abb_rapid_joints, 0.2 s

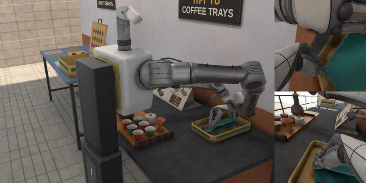R joints 79 47 -121 78 -11 48 96, 537 -134 68, -46 5 -89, 12 99 0, 0, tips 18 45 135, 26 52 135, 6 51 136, -11 51 132. L joints 59 5 -42 41 -108 50 99, 723 -152 69, 40 -5 -91, 12 99 0, 0, tips 17 -44 136, 25 -54 136, 7 -52 136, -11 -51 131. Torso joints 783. Base. Camera -575 -1086 828, 50 79 -36, 83 -55 -4
T_ROB_R: MoveAbsJ [78.6,47.3,-121.2,78.3,-11.1,48.0,96.3], vmax, fine, tool0;
T_ROB_R: g_MoveTo 0.0;
T_ROB_R: Set_thumb [17.6,45.3,135.0];
T_ROB_R: Set_index [25.9,52.3,135.1];
T_ROB_R: Set_middle [5.6,51.3,135.6];
T_ROB_R: Set_ring [-10.9,51.3,131.7];
T_ROB_L: MoveAbsJ [59.0,4.8,-42.1,40.8,-108.1,49.6,99.4], vmax, fine, tool0;
T_ROB_L: g_MoveTo 0.0;
T_ROB_L: Set_thumb [17.4,-44.1,135.5];
T_ROB_L: Set_index [24.9,-53.9,135.6];
T_ROB_L: Set_middle [6.5,-52.1,136.2];
T_ROB_L: Set_ring [-11.2,-51.0,131.4];
Set_torso [783.5];
Set_base [0.0,0.0,0.0];

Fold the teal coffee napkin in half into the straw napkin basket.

T_ROB_R: MoveAbsJ [78.2,48.0,-121.2,78.1,-11.2,48.6,95.6], vmax, fine, tool0;
T_ROB_R: Set_thumb [20.2,65.1,127.7];
T_ROB_R: Set_index [22.6,42.9,131.3];
T_ROB_R: Set_middle [5.5,45.5,132.6];
T_ROB_R: Set_ring [-11.0,51.1,131.7];
T_ROB_L: MoveAbsJ [59.3,4.2,-42.0,39.6,-108.0,49.2,98.9], vmax, fine, tool0;
T_ROB_L: Set_thumb [20.0,-66.0,127.2];
T_ROB_L: Set_index [22.0,-42.4,131.8];
T_ROB_L: Set_middle [6.0,-46.4,133.1];
T_ROB_L: Set_ring [-11.2,-51.7,131.4];
